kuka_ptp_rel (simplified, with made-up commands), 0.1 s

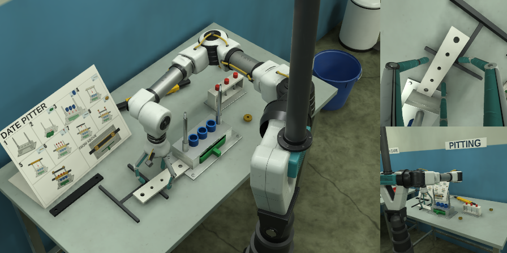R joints 84 35 -90 111 -101 86 -82, 427 -41 29, 1 2 -100, 93 -37 0, 89, tips 0 -51 199, 44 26 199, -44 25 199. Torso joints 298. Base. Camera -115 945 1503, 27 -62 -74, -92 -39 0

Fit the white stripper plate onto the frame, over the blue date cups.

PTP_REL {A1 -0.13, A2 0.00, A3 -0.06, A4 -0.07, A5 -0.06, A6 -0.09, A7 -0.06}
GRIP(89.6)
